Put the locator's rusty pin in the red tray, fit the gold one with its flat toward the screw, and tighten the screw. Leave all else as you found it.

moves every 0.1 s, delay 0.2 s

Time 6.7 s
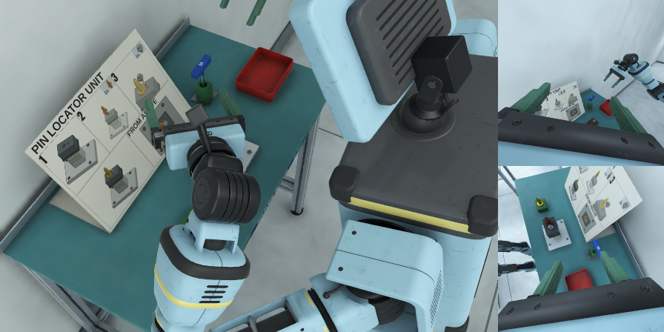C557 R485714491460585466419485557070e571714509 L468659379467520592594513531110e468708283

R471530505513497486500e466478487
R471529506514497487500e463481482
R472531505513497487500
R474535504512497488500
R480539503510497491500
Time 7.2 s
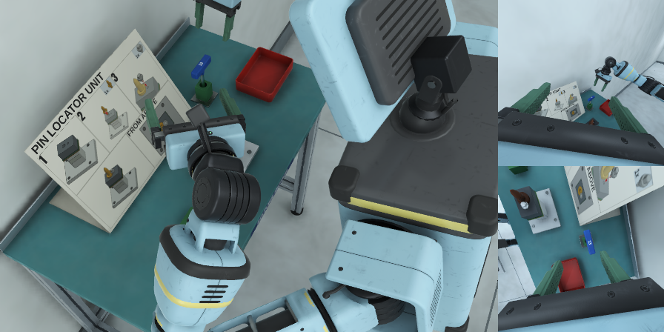C557 R469730494486598488413494549070e551705502 L469659379467520592594513531110e468708283

R487540502507498494500
R494533501503499497500
R497521500
R499510500
R500504500500500500500
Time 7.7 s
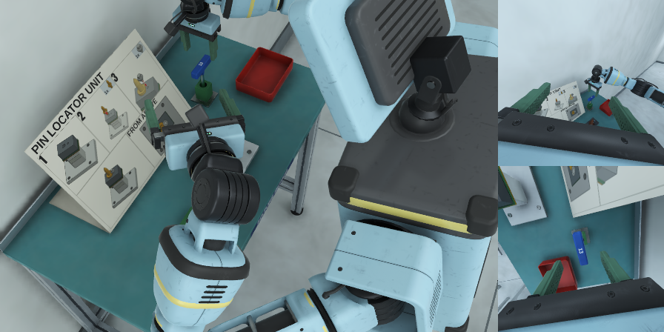C557 R461749495500600500411500545070e537706491 L468659379467520592594513531110e468708283

R500500500
hold
R500501499
R500505499
R500512498500501500472
R499524498
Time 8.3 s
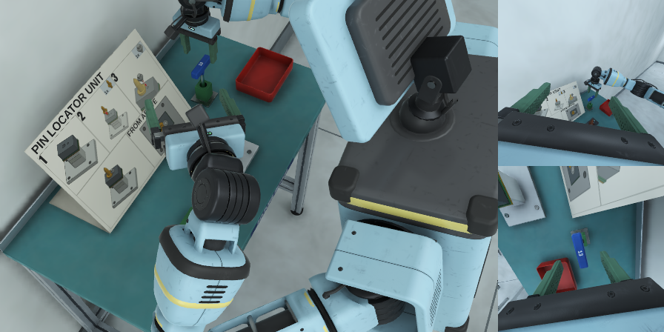C557 R461751495500600500411500545070e537708491 L468659379467520592594513531110e468708283

R499533497
R499535498
R500531500
R500523500
R500516500
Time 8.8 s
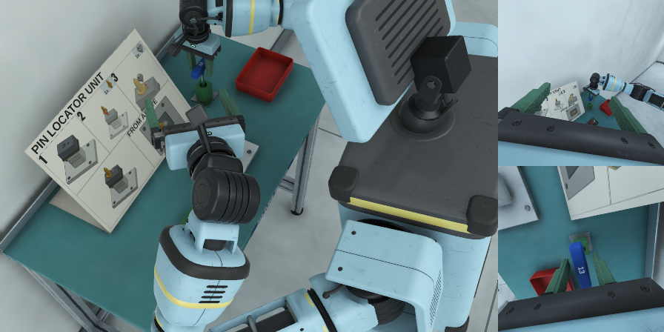C557 R461767494500600500411500546042e538715489 L468659379467520592594513531110e468708283

R500507500
hold
R500500500
R500500500500500500460
R500500500500500500460
R500500500500500500465
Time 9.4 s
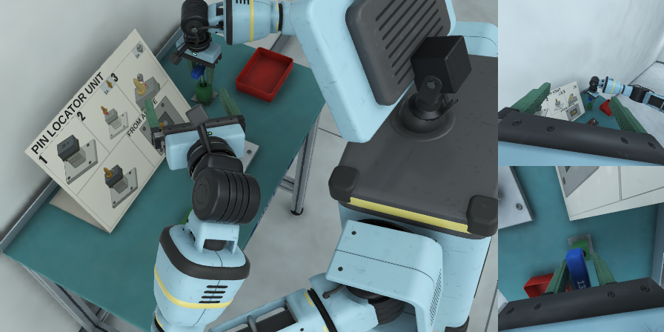C557 R461771494500600500411500546042e538717489 L469659379467520592594513531110e468708283

hold
hold
hold
R500494500
R500486500
R500474500
